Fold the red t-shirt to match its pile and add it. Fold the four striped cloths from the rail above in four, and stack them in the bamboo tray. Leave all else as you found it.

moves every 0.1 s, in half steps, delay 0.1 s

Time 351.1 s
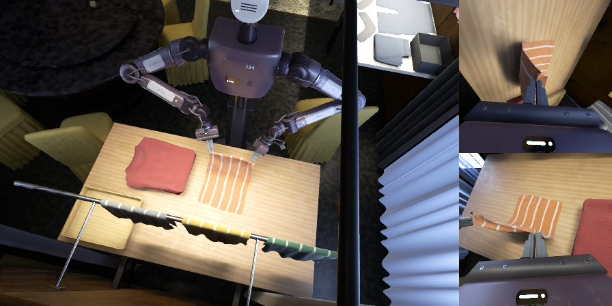C563 R486810413523580444403519487003e396733475 L538813402456580458483447417002e642732442

hold
hold
hold
hold
hold
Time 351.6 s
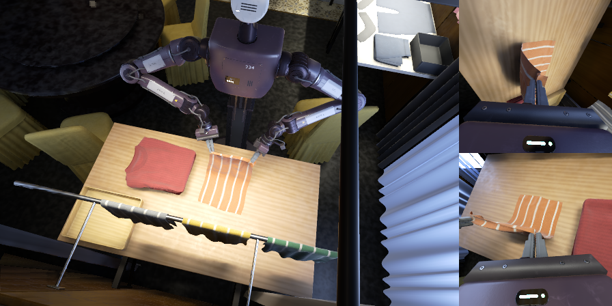C563 R486810413523580444403519487003e396733475 L538814402456579458483447417002e643732442

hold
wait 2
R496516501502500500500 L496514501502500500500
R491530496504500499500 L493528495504500499500
R489532486504498501500 L492528481504500497500
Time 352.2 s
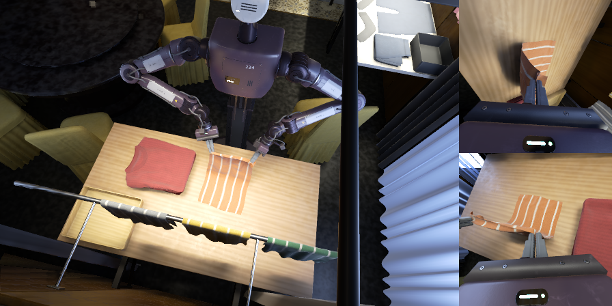C563 R486812413523580444403519487003e396733475 L538815402456580459483447417002e642733442

R489526474505498503500 L490522469504500497500
R488524470505498503500 L489520467505498497500
R488524470503496504500 L489520467505498497500
R488524470503496504500e507504472 L492522469504500497500
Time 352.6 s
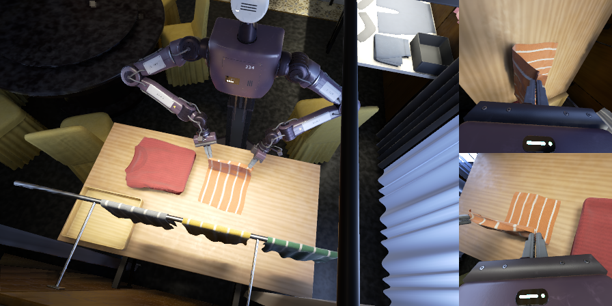C563 R483818408522582448403518487003e397735472 L535821396458582461482450415002e638739439

R488522470503496504500 L492520469504500497500
R488522472503496504500 L490520469504498497500
R488524472505496505500 L489522467504498497500
R488528472505496505500 L490526469505498495500
